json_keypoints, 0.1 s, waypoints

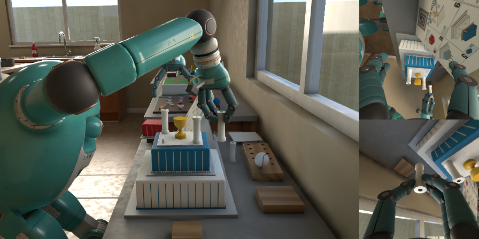R 559 -262 270, 25 27 -93, -75 66 -1, 9, tips 0 -14 145, 12 13 146, -12 12 147. L 428 97 270, 4 -42 -91, 100 10 0, 126, tips 0 73 145, 12 -71 146, -12 -71 146. Base. Camera 474 -1049 474, -2 97 -26, 100 2 -2
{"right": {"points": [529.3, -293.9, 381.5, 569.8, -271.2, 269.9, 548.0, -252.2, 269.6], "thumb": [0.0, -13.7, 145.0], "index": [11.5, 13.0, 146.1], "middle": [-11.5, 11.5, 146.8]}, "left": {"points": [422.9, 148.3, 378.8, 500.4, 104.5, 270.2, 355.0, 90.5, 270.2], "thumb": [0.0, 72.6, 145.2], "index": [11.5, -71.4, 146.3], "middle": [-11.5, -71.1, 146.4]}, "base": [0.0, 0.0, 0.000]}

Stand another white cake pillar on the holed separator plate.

{"right": {"points": [470.2, -266.3, 399.5, 504.4, -239.0, 287.3, 488.6, -226.8, 287.2], "thumb": [0.0, -7.1, 142.4], "index": [11.5, 8.9, 144.8], "middle": [-11.5, 4.6, 144.5]}, "left": {"points": [423.1, 147.9, 379.6, 500.3, 104.6, 270.7, 355.5, 89.9, 271.2], "thumb": [0.0, 72.1, 145.9], "index": [11.5, -71.5, 146.9], "middle": [-11.5, -70.8, 146.5]}, "base": [0.2, 0.0, 0.000]}
